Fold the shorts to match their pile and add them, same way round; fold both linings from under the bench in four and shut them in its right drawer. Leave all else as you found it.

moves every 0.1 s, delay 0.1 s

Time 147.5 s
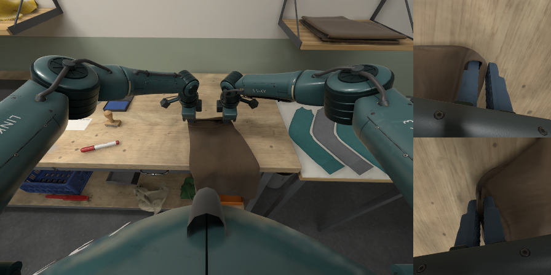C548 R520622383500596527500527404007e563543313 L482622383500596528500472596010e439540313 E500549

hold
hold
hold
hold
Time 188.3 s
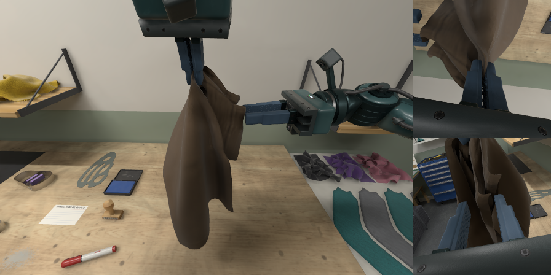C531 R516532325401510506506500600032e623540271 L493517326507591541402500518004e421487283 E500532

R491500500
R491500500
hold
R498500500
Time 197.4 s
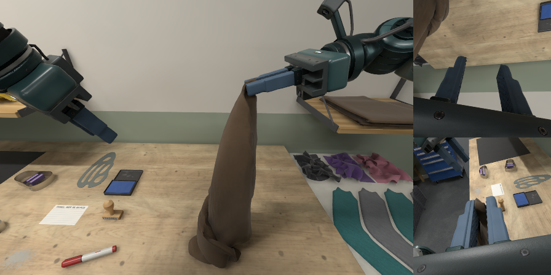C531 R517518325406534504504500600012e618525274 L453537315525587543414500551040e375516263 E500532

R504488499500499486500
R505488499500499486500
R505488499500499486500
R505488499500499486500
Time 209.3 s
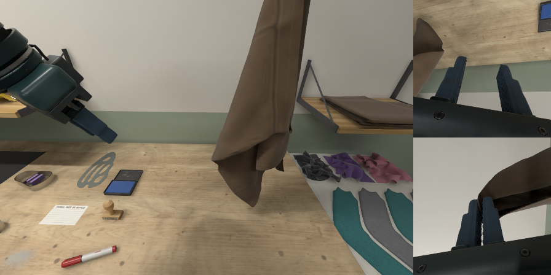C531 R536452340501526596500596474005e591481263 L453537315525587543414500551040e375516263 E500532

R500486503508500500500
hold
hold
hold
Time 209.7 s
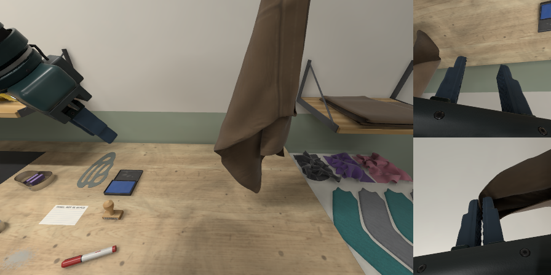C531 R536447341501518598500598482005e591481263 L453537315525587543414500551040e375516263 E500532

R500499500
hold
hold
hold
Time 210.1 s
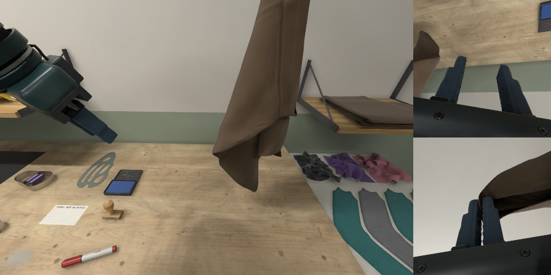C531 R536447341501518598499598482005e591481263 L453537315525587543414500551040e375516263 E500532

hold
hold
hold
hold
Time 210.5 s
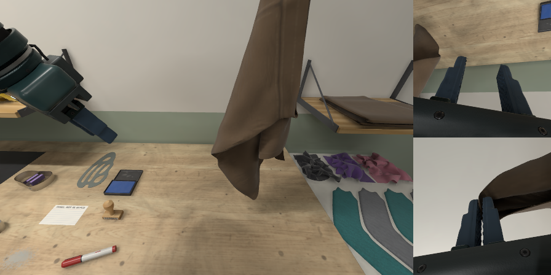C531 R536447341501518598499598482005e591481263 L453537315525587543414500551040e375516263 E500532

hold
hold
hold
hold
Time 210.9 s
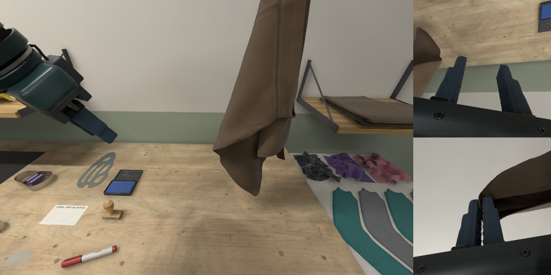C531 R536447341501518598499598482005e591481263 L453537315525587543414500551040e375516263 E500532

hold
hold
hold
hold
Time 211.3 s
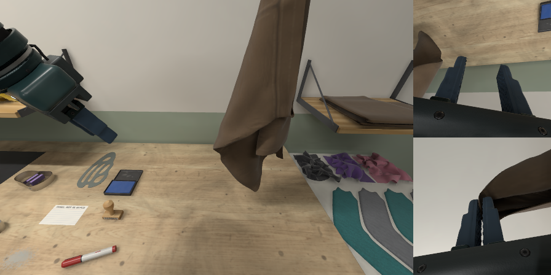C531 R536447341501518598499598482005e591481263 L453537315525587543414500551040e375516263 E500532

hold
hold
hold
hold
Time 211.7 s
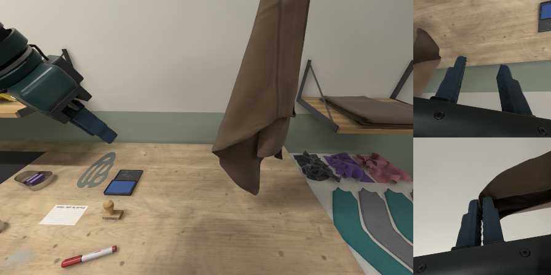C531 R536447341501518598499598482005e591481263 L453537315525587543414500551040e375516263 E500532

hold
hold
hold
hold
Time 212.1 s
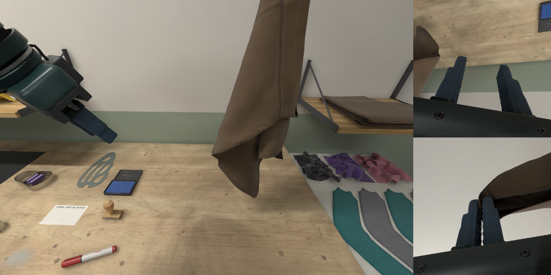C531 R536447341501518598499598482005e591481263 L453537315525587543414500551040e375516263 E500532

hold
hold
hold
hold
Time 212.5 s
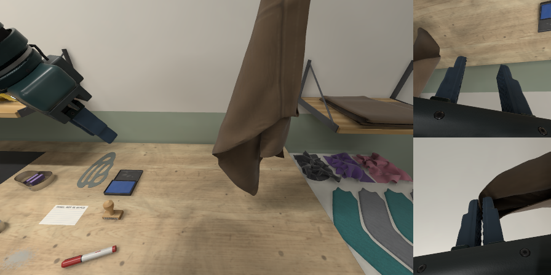C531 R536447341501518598499598482005e591481263 L453537315525587543414500551040e375516263 E500532

B494499500
B485499500
B473498500
B463497500
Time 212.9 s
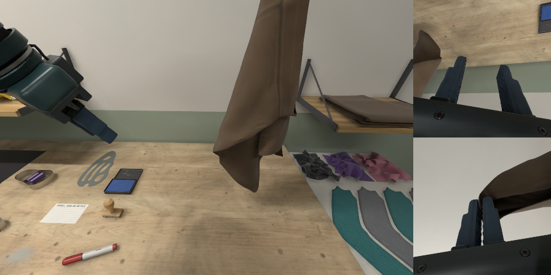C531 R536448342501518598499598482005e591481260 L453538315525587543414500551040e375516260 E500532

B454496499
B446496499
B440496499
B437495500
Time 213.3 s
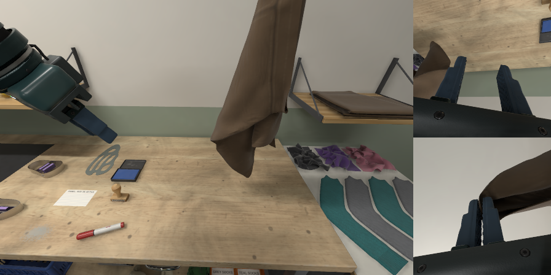C531 R536447342501518598499598482004e591481263 L453537315525587543414500551040e375516262 E500532

B434495500
B433495500
B435495499
B438495499
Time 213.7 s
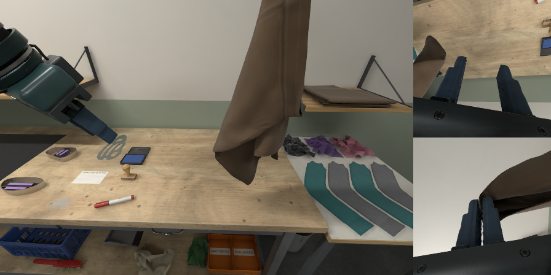C531 R536447341501518598499598482005e591481260 L453537315525587543414500551040e375516260 E500532

B444496499
B451497500
B458497500
B467497500
